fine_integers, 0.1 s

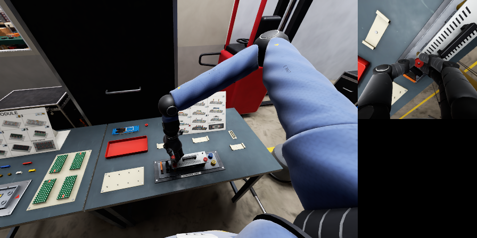R 548 -70 100, -1 0 -100, -81 -59 1, 10, tips 0 -17 176, 15 13 177, -15 18 178. Base. Head -12 43. Camera 138 -22 781, 71 -14 -68, -20 -98 0
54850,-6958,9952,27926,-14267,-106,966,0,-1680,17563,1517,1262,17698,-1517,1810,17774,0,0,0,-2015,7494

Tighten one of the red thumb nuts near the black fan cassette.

54796,-6923,10028,28093,-13970,-33,951,0,-1780,17563,1517,1362,17698,-1517,1910,17774,1,0,-1,-2035,7497
